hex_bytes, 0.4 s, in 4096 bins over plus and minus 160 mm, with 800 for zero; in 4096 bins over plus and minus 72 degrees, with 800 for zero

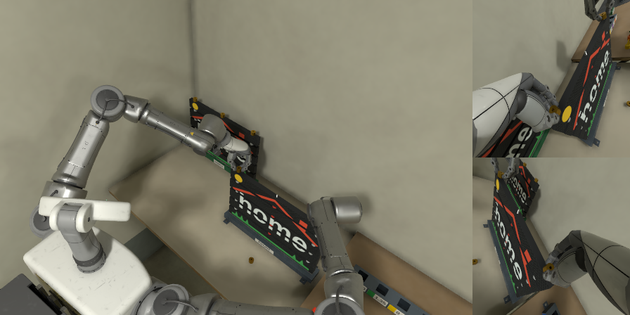R 334 939 703, 0 100 -1, 12 0 99, 12, tips 16 36 134, 23 65 135, 6 63 135, -11 46 60. L 51 938 960, 0 100 1, -97 0 -23, 11, tips 16 -36 134, 27 -64 135, 8 -62 135, -11 -46 60. Base. Camera 1270, 3 68 74, 100 -4 0

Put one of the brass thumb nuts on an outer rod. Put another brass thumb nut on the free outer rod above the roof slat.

80280E805808805CA9FFF7F380180C8008008008008008008008008007FA7FD8017FF7F9C94FFF8008008008008008008008008008008008008017FD7FF
